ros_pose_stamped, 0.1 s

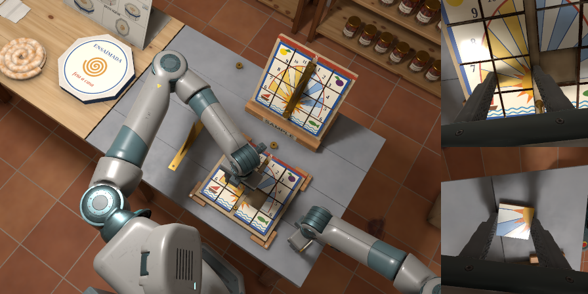R 418 -195 20, 0 0 -100, -99 15 0, 57. L 422 76 41, 0 4 -100, 10 -99 -4, 64. Base. Camera 60 -145 1407, 29 24 -93, 65 -76 1
right_pose: {position: {x: 0.4181, y: -0.1948, z: 0.0203}, orientation: {x: 0.653, y: -0.758, z: 0.001, w: 0.002}}
right_gripper: {position: 0.0570}
left_pose: {position: {x: 0.4218, y: 0.0761, z: 0.0405}, orientation: {x: -0.998, y: -0.050, z: 0.001, w: 0.022}}
left_gripper: {position: 0.0640}
base: {forward: 0.0000, left: 0.0000, turn_left: 0.000}

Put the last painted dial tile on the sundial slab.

right_pose: {position: {x: 0.4175, y: -0.1952, z: 0.0205}, orientation: {x: 0.652, y: -0.758, z: 0.001, w: 0.002}}
right_gripper: {position: 0.0500}
left_pose: {position: {x: 0.4221, y: 0.0765, z: 0.0403}, orientation: {x: -0.998, y: -0.051, z: 0.002, w: 0.021}}
left_gripper: {position: 0.0720}
